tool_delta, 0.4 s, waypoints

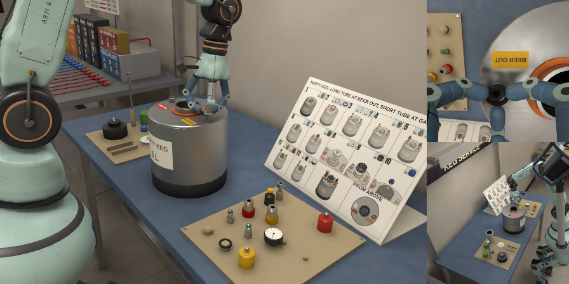R -17 336 865, -14 98 -11, -12 10 99, 23, tips 0 -20 133, 17 9 133, -16 9 132. Base. Camera 556, 0 43 90, 100 -1 0

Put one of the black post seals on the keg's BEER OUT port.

R501499502499500500485t500502498i497498498m503497498 B500500500
